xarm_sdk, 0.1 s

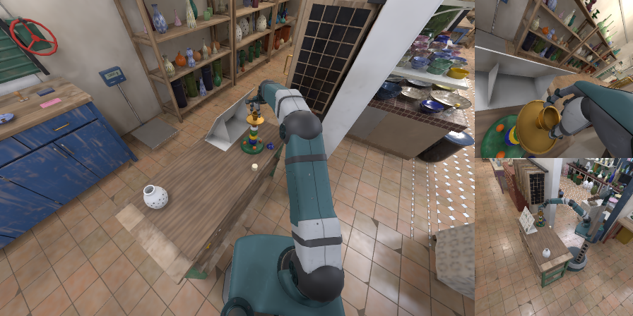R 788 168 290, 0 0 -100, 98 20 0, 13, tips -3 27 125, 34 65 126, 6 44 70. Base. Head 7 52. Camera 15 182 847, 61 7 -79, 12 -99 0
arm.set_servo_cartesian([788.5, 168.1, 290.3, 179.9, -0.1, 101.8])
arm.set_gripper_position(112)
arm.move_thumb(-3.4, 27.0, 124.6)
arm.move_index(33.6, 64.8, 125.6)
arm.move_middle(6.2, 44.5, 69.8)
base.move(0.0, 0.0, 0.0)
head.move(6.8, 51.7)

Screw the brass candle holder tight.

arm.set_servo_cartesian([788.7, 168.2, 290.1, 180.1, 0.0, 101.7])
arm.set_gripper_position(0)
arm.move_thumb(7.6, 35.0, 123.6)
arm.move_index(26.6, 56.8, 122.6)
arm.move_middle(6.2, 44.5, 69.1)
